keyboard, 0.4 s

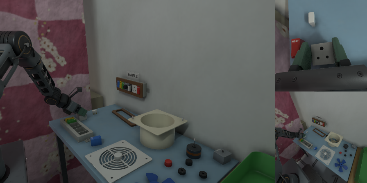R -322 394 986, 58 65 50, 65 0 -76, 45. Base. Camera 1242, 0 27 96, 100 1 0

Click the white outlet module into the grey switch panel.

> d4 r30 s15 x10
